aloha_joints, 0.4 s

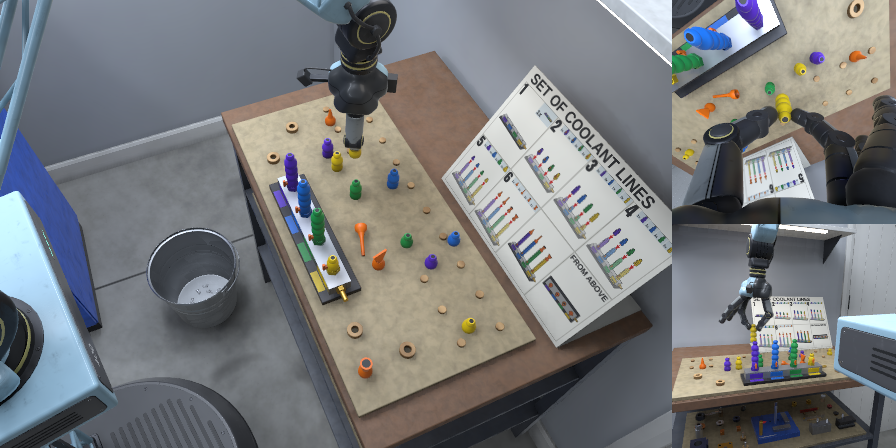R joints -25 38 -19 103 23 40 -57, 727 143 180, 5 6 -100, 64 76 7, 16, tips 0 -21 176, 30 116 163, 0 19 178, -30 116 163. Torso joints 582. Base. Camera 297 -450 957, 30 47 -83, 84 -54 0
[-0.439, 0.663, -0.330, 1.791, 0.395, 0.695, -0.994, 0.11, 0.000, -0.021, 0.176, 0.030, 0.116, 0.163, 0.000, 0.019, 0.178, -0.030, 0.116, 0.163, 0.582, 0.000, 0.000, 0.000]

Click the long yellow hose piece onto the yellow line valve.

[-0.368, 0.519, -0.347, 2.022, 0.381, 0.614, -1.050, 0.01, 0.000, -0.015, 0.175, 0.030, 0.116, 0.164, 0.000, 0.010, 0.176, -0.030, 0.116, 0.163, 0.582, 0.000, 0.000, 0.000]
